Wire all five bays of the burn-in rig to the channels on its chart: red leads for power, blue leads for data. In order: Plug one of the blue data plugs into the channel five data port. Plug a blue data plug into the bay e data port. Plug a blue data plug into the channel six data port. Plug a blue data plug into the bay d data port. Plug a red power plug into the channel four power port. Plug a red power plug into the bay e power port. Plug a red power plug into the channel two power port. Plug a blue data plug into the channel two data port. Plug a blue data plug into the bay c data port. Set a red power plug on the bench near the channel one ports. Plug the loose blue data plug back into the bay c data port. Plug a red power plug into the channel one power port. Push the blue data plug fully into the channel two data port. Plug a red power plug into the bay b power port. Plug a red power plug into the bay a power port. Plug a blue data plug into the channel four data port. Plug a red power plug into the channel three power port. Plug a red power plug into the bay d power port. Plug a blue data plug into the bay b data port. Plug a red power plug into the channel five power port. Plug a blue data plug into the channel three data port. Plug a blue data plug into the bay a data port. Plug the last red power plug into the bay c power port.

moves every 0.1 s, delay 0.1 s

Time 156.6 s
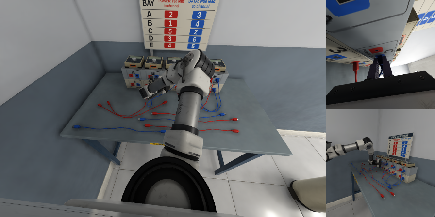C550 R526605408582500557499400501012e529544332 E505550

hold
hold
hold
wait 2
R496499497
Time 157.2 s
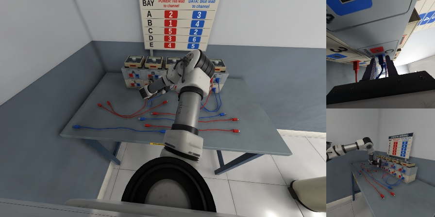C550 R526606408582500557499400501028e529544332 E505550

R488499491500500501500
R479494485500501502500
R473486480500502504500
R472480478501504507500
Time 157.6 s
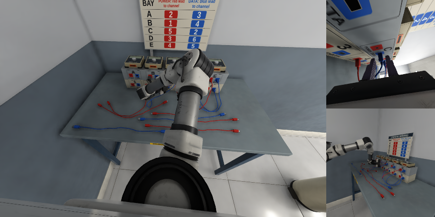C550 R522605405582502557501400502028e528543332 E505550

R477477478502506510500
R485482479502508513500
R491491480503509515500
R495499481504510516500
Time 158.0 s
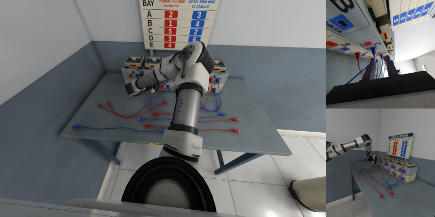C550 R512596396585512551514401499028e527537330 E505550

R497504483504510516500e508499497
R498506483504510516500e508498497
R498507483505510516500e509500497
R498508484506510516500e512503497
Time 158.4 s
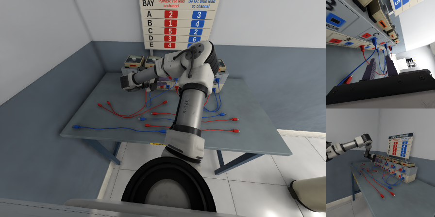C550 R510597388587529540536407490028e530537329 E505550

R498509485506509516500
R498509486506509515500
R499509487507510515500
R499510488507510515500
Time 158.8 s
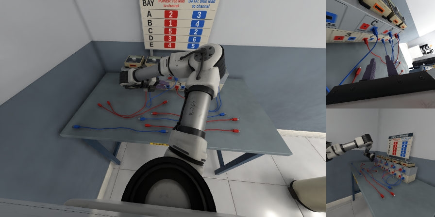C550 R509600382583546532554419476028e536538328 E505550

R498510489508509514500
R498510490509509514500
R498511491509509514500e514505495
R499512492509510514500e511497493
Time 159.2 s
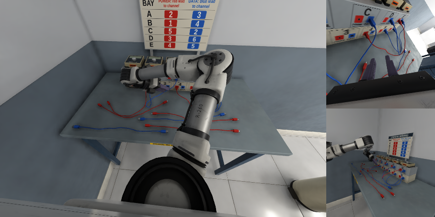C550 R509605377576559528565436459028e542542326 E505550

R499512492510510513500e510495493
R499512493510509513500e512501494
R498513494510509513500
R499514496511509512500
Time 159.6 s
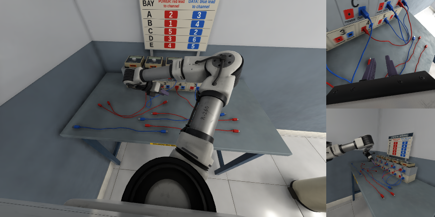C550 R508610373567569527568456442028e547542324 E505550

R499514498512509512500
R499516502512509511500
R499518508512509511500
R499522513511508510500
